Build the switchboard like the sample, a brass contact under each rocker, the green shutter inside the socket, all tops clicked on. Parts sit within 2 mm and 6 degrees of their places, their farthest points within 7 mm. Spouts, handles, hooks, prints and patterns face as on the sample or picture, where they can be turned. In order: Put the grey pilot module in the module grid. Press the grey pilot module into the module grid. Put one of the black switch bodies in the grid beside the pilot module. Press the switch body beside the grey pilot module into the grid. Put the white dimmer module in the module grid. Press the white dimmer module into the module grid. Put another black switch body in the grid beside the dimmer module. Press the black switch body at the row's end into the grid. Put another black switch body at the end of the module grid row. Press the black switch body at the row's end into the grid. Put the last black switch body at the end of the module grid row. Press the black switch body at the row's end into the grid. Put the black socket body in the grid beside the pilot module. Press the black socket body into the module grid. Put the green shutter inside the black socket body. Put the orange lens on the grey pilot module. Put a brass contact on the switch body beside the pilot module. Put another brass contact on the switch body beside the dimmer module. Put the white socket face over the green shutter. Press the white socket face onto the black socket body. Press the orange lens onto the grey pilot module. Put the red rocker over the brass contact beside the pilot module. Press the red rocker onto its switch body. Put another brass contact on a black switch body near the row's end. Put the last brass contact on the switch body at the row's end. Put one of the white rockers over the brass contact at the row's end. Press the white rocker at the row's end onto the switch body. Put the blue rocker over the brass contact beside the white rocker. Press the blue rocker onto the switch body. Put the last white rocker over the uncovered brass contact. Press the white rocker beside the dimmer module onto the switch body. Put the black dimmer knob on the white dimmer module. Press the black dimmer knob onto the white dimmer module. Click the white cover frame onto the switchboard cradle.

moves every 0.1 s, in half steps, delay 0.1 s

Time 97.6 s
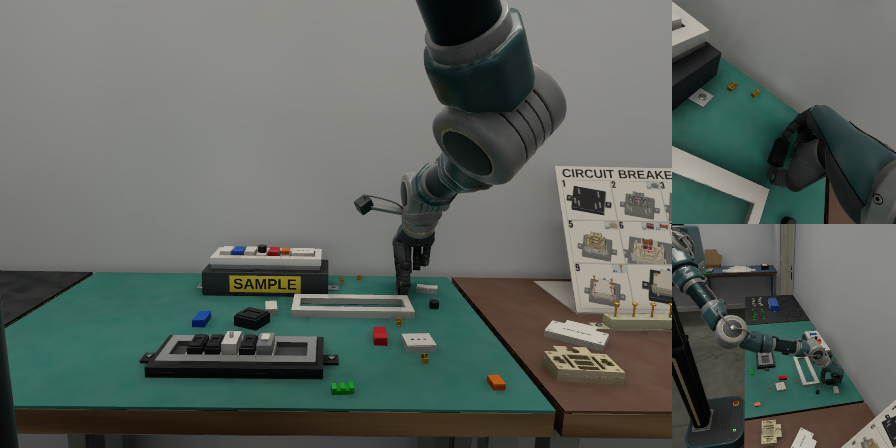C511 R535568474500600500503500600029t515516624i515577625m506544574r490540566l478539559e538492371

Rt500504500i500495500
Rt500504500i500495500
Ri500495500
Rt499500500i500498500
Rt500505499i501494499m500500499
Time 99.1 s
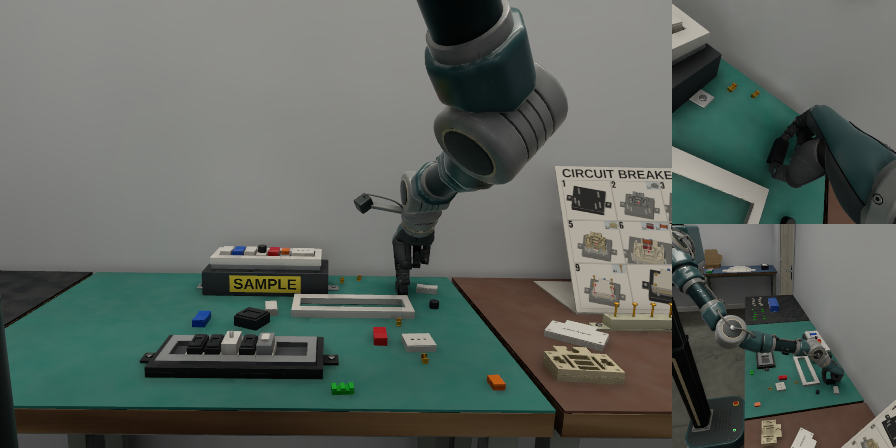C511 R534567473500600500503500600020t515522625i515571625m506544565r491540558l479540553e539492370

R472470473e526498477
R455470460t502517496m500501498r499501499l500501499
R435476444
R421482434
R415486427498498501500r500501499
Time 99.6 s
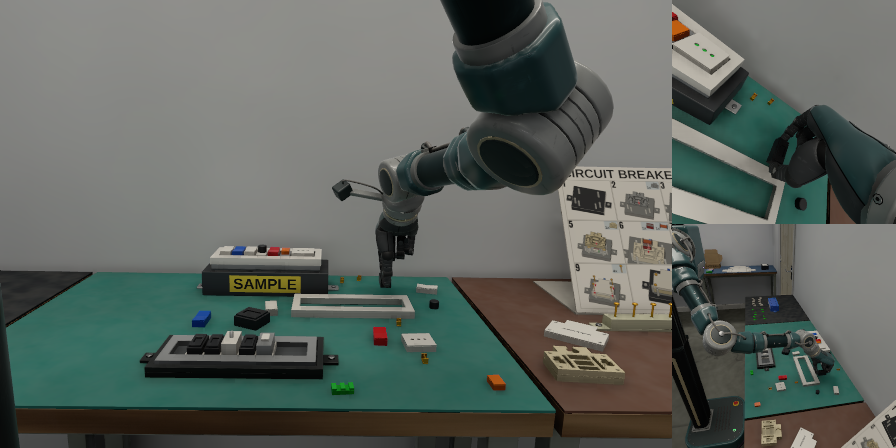C511 R521560462500600501503499600021t516522625i515571625m506545562r490542557l478542551e544494359

R414490425
R414490425
R413490428
R413490428
R412490426500498500500
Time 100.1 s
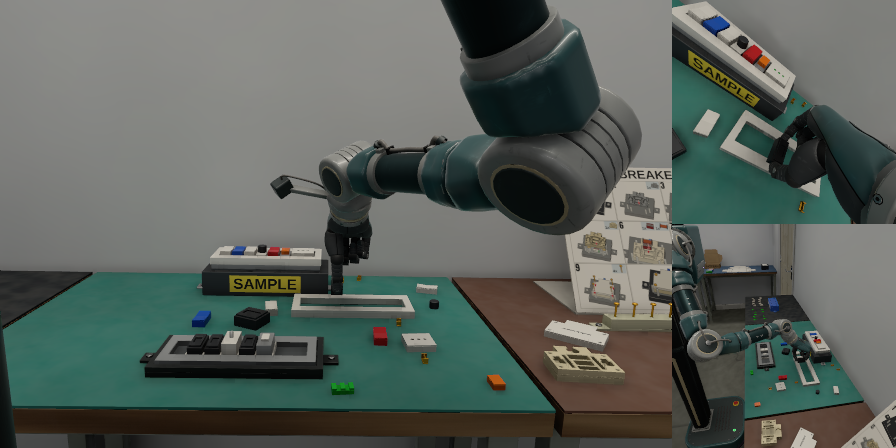C511 R498557443500600500502500600021t516522625i515571625m506545562r490542556l478542551e542501348

R412490426
R415490427
R415490427e470524474
R415490427e469524477
R415492427
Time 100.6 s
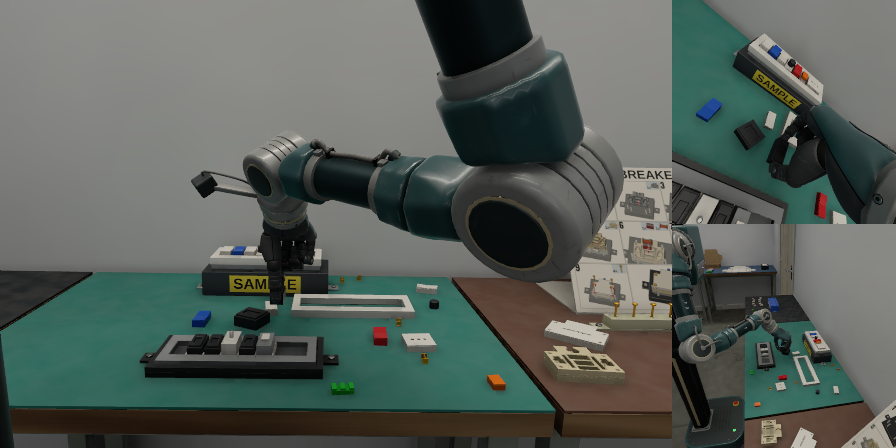C511 R475555424500600501502499600021t516522625i515571625m506545562r490542556l478542551e534508340

R415494427
R415502429500498500500
R421510436
R438518447
R453522459
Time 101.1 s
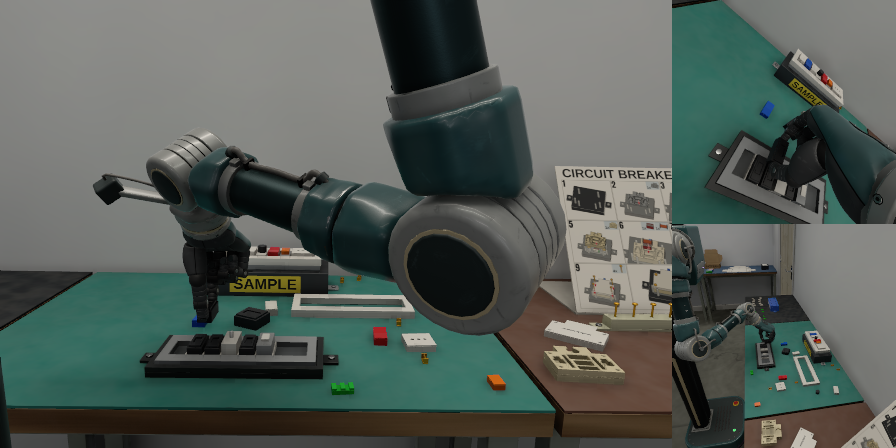C511 R454556406500600501501499600021t516522625i515571625m506545562r490542556l478542551e521515332

R470522472
R480516484
R491510492e501498502
hold
hold
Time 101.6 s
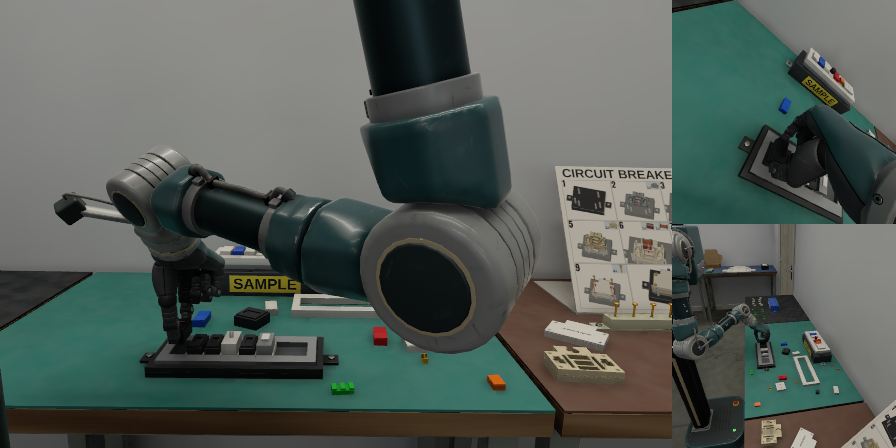C511 R450560402500600500501500600021t516522625i515571625m506545562r490542556l478542551e518516330

R497498499
R497500499
R497506499
R499510498501498502500
R499512498
R499510498
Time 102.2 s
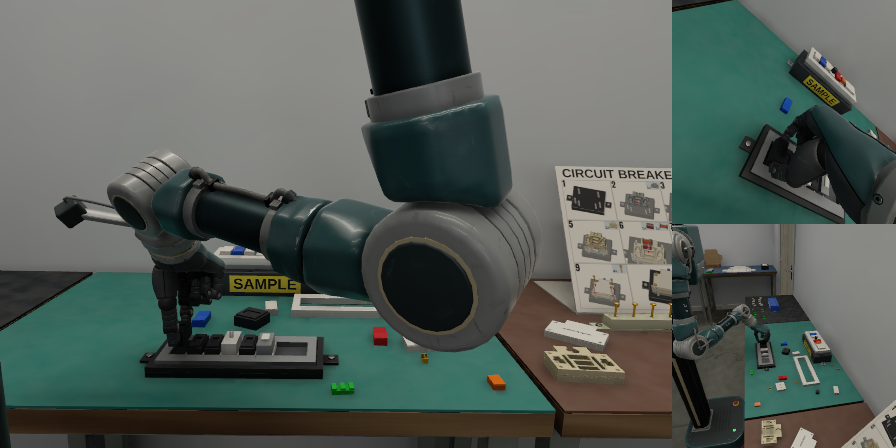C511 R450561402499600501500499600021t516522625i515571625m506545562r490542556l478542551e519515330

hold
R497500499
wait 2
R499502498
R500504500
R499508498
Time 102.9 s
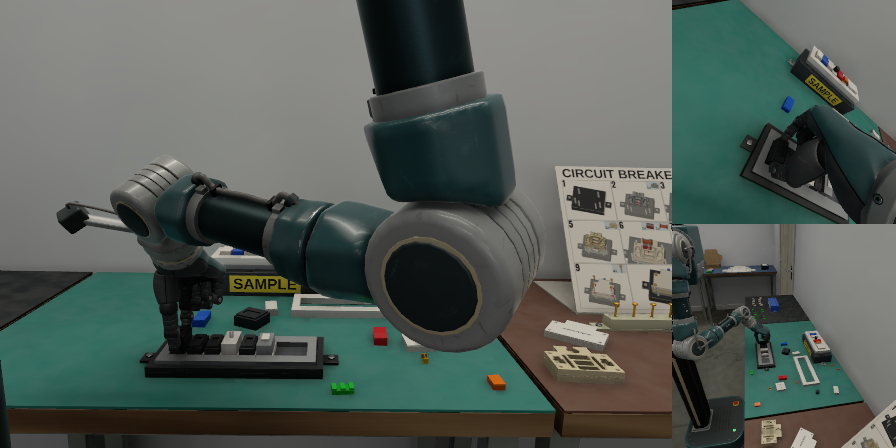C511 R450563402499600501500499600021t516522625i515571625m506545562r490542556l478542551e519515329

R497508499
R497508499
R497510499
hold
R499508498
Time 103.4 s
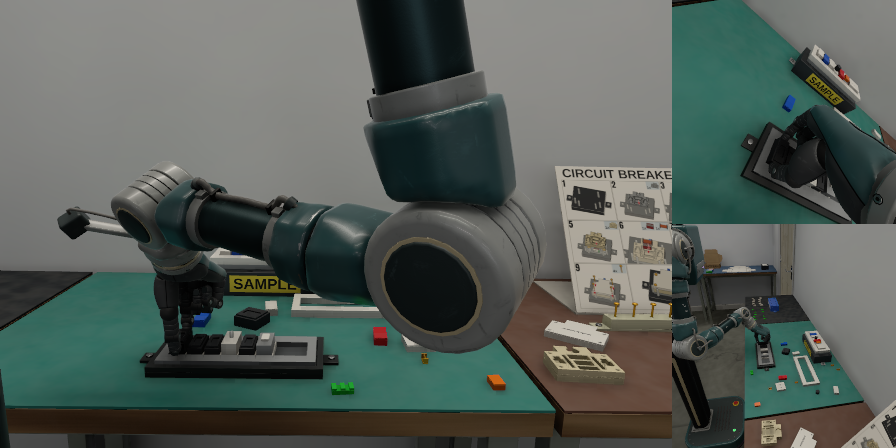C511 R450564403499600501500499600021t516521625i515570625m506545562r490542556l478542551e519516329

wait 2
R499502498t500513497i501488497
R499500498t500505499i500496499
R497500499500500500500t500499500i500501500
R499498498t500499500
R499490498t500498500i500502500
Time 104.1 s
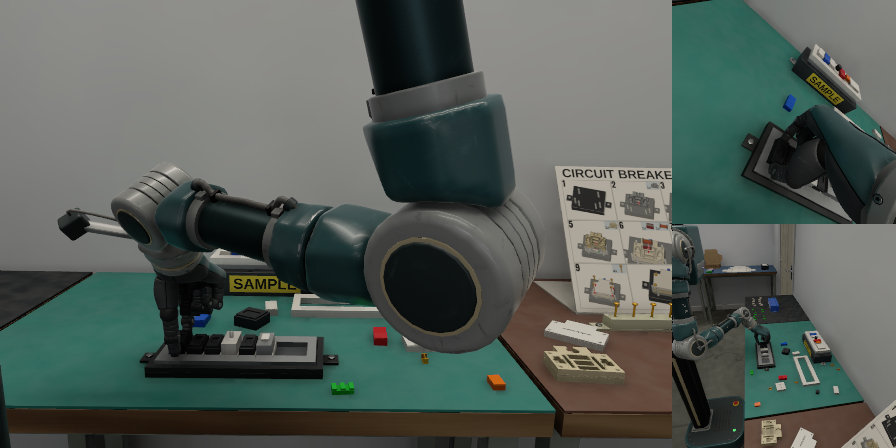C511 R450564403499600501500499600024t515519625i515572625m506545562r490542556l478542551e519516329

R497482499t500498500i500502500
R497474499t500495500i500505500m500500502r500499501l500499501
R498470501t500496500m500499506r500497503l500500503
R497480518t500498500m500498507r500499506l500499504
R496494533499500498500m500499507r500499505
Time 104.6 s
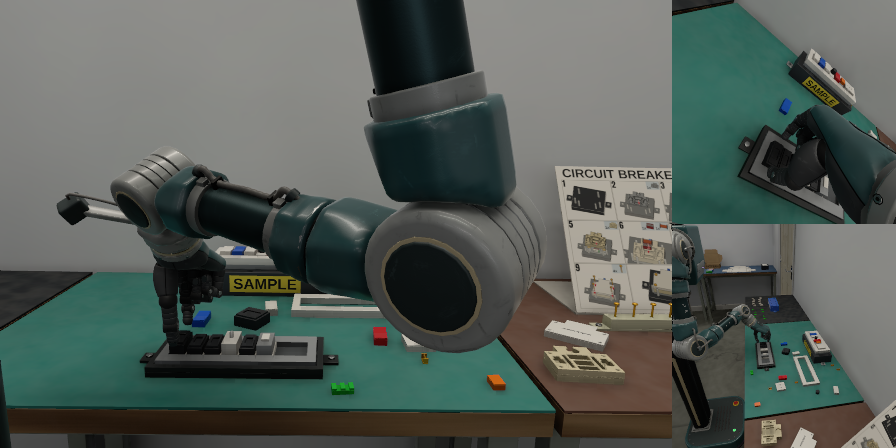C511 R450559403499600501500499600030t515515625i515577625m506544566r490540558l478541553e518516331

R496502525i500501500m500500506l501497504
R496506508499500498500r500500502l501498503
R497514499r500500502l501499503
R497522497r500500502
R497530497r500500502e503500503
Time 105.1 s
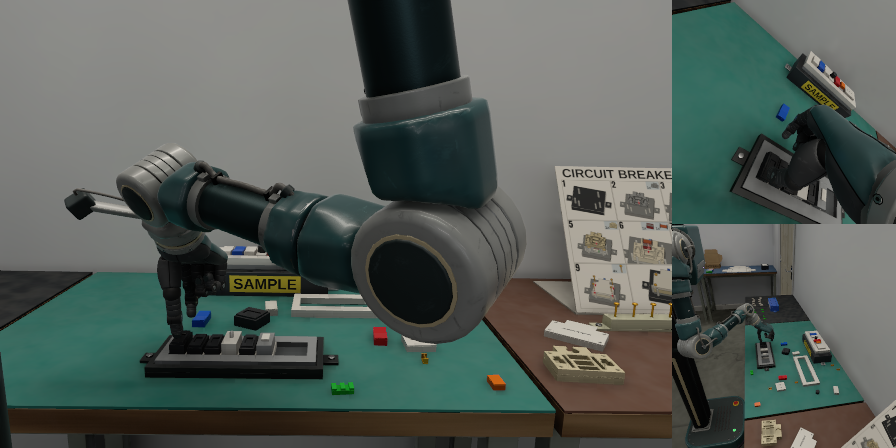C511 R449561407500600500500500600031t515515625i515578625m506543574r490540564l479539558e517516333

R497528499l500500501e503500503
R501516497t501502500
R501502497499500498500t502504500r500500501
R501490504
R501480515t501503500
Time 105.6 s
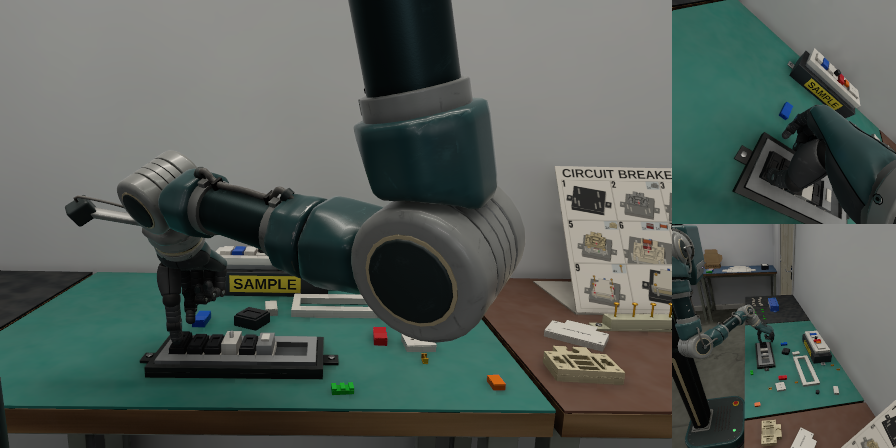C511 R449561408500600499500501600031t515515624i515578625m506543574r490540566l479539560e517516334

R498484526t500501500
R496496533t500499500
R498512524
R498524507
R499528498
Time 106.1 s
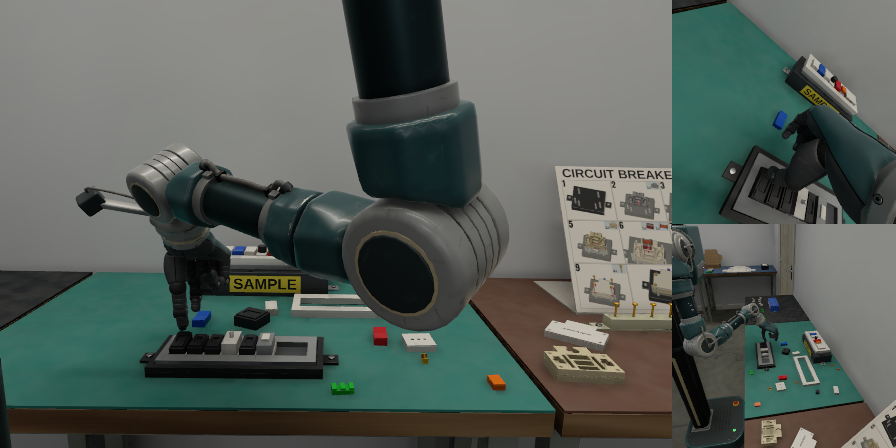C511 R449561414500600500500500600030t515516624i515578625m506543574r490540566l479539560e515516338

R499532496
R500532494
Rt501500501
R503532495t502500502
Rt502499502
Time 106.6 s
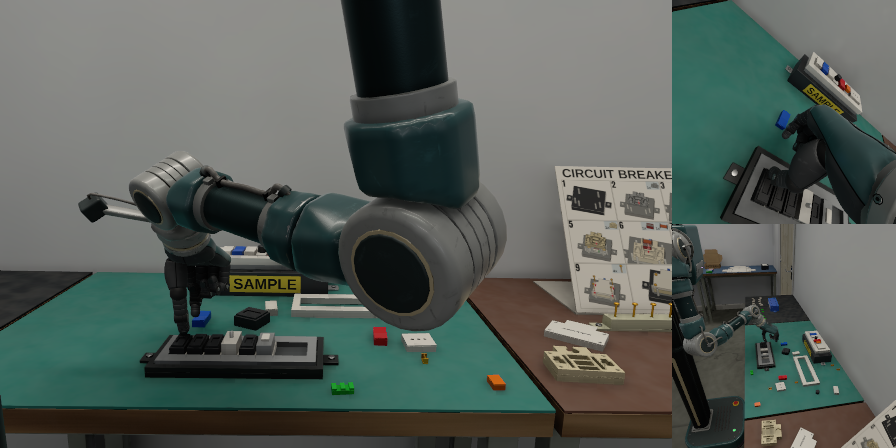C511 R449562414499600499500501600030t513516623i515578625m506543574r490540566l479539560e515516339

R502530493t503500502
R502518493
R502504493
R503492495t503499501
R501482497t503496501i500502500e509496501
